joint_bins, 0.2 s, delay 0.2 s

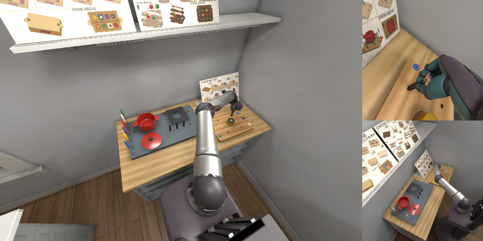R joints 28 86 -61 41 40 41 40, 526 -593 97, 0 -4 -100, -2 -100 4, 0, tips 15 39 124, 22 54 125, 6 45 62, -10 38 58, -22 42 51. Torso joints 810. Base. Camera 14 121 833, 60 -26 -76, -39 -92 0

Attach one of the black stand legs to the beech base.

121 116 128 142 133 127 112 38 128 119 128 127 137 129 128 127 130 128 128 130 127 128 129 127 128 128 128
